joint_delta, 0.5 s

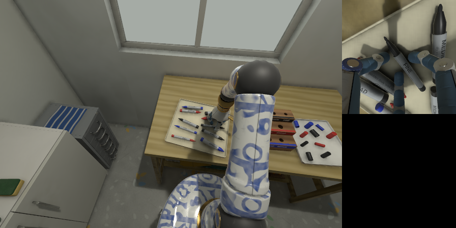R joints -1 44 -6 101 7 36 -124, 533 -27 18, 0 0 -100, -42 91 0, 36, tips 0 -26 147, 23 13 147, -23 13 146. Torso joints 534. Base. Camera 14 161 751, 61 8 -79, 13 -99 0

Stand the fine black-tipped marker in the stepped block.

R500497500503499500500492t500505500i496498500m504498500 B500500500
